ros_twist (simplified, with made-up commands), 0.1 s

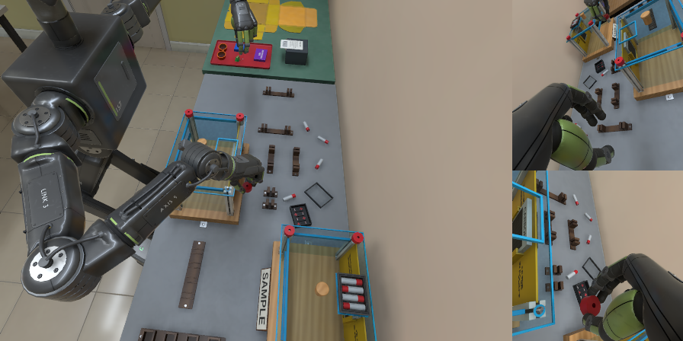R 476 -191 239, 18 -13 -98, 61 79 1, 20, tips 15 26 124, 23 61 125, 6 60 125, -10 43 56, -22 41 51. L 392 335 312, 4 -8 -100, -42 90 -9, 34, tips 15 -22 125, 24 -72 125, 7 -71 125, -10 -40 66, -21 -39 60. Base. Camera 519 -572 892, -3 55 -83, 100 10 3

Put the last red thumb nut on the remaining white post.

right_twist: {linear: {x: -0.160, y: 0.024, z: -0.002}, angular: {x: 0.02, y: 0.03, z: -0.27}}
right_gripper: {position: 0.006}
right_thumb: {thumb_x: 0.000, thumb_y: 0.000, thumb_z: 0.000}
right_index: {index_x: 0.000, index_y: 0.000, index_z: 0.000}
right_middle: {middle_x: 0.000, middle_y: 0.000, middle_z: 0.000}
right_ring: {ring_x: 0.000, ring_y: 0.000, ring_z: 0.000}
right_little: {little_x: 0.000, little_y: 0.000, little_z: 0.000}
left_twist: {linear: {x: 0.000, y: 0.000, z: 0.000}, angular: {x: 0.00, y: 0.00, z: 0.00}}
left_gripper: {position: 0.034}
left_thumb: {thumb_x: 0.000, thumb_y: 0.000, thumb_z: 0.000}
left_index: {index_x: 0.000, index_y: 0.000, index_z: 0.000}
left_middle: {middle_x: 0.000, middle_y: 0.000, middle_z: 0.000}
left_ring: {ring_x: 0.000, ring_y: 0.000, ring_z: 0.000}
left_little: {little_x: 0.000, little_y: 0.000, little_z: 0.000}
cmd_vel: {linear: {x: 0.000, y: 0.000}, angular: {z: 0.00}}
